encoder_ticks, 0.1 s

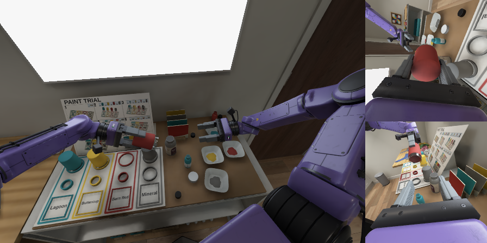R joints 158 53 -27 114 69 -71 52, 446 -305 205, 45 87 -22, 89 -46 -2, 63. L joints 101 19 59 69 25 -76 9, 520 -57 223, -38 -83 -41, 16 38 -91, 61. Torso joints 765. Base. Camera 123 -38 684, 63 -34 -70, -47 -88 0
3851,2654,1743,3344,2836,1241,2637,63,3199,2259,2717,2834,2331,1181,2151,61,765,0,0,2048

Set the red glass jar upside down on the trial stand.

3822,2624,1708,3235,2804,1196,2717,63,3262,2228,2657,2794,2276,1154,2219,55,766,0,0,2048
